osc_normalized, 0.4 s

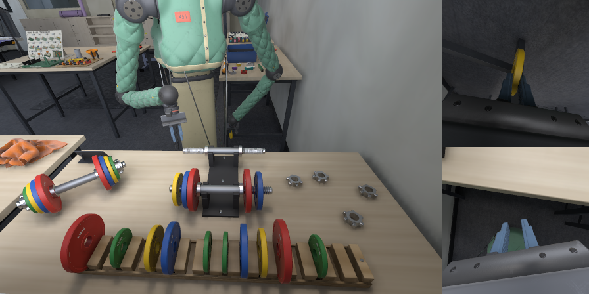R 367 -160 819, 38 2 -93, 6 -100 1, 25. L -331 329 345, -50 5 -87, -11 -99 0, 13. Base. Camera 1212 -159 1365, -78 19 -59, 26 96 -3

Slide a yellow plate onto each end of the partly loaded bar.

[-0.002, 0.000, 0.222, 0.000, 0.000, 0.000, 0.55, -0.002, 0.000, 0.222, 0.000, 0.000, 0.000, 1.00, 0.000, 0.000, 0.000]
